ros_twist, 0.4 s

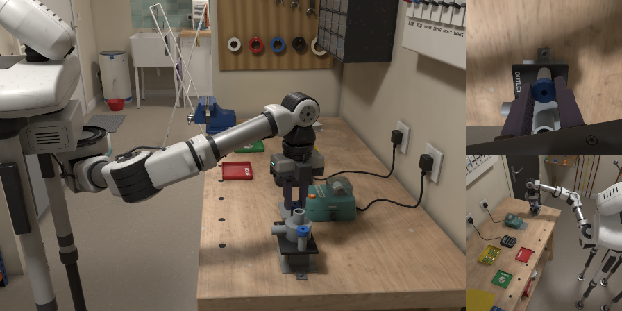R 733 -297 121, 0 0 -100, 100 6 0, 25. Base. Camera 424 -1111 597, 18 91 -38, 98 -20 -1

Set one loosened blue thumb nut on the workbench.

twist: {linear: {x: 0.001, y: 0.001, z: 0.009}, angular: {x: -0.01, y: -0.01, z: 2.25}}
gripper: {position: 0.000}
cmd_vel: {linear: {x: 0.000, y: 0.000}, angular: {z: 0.000}}
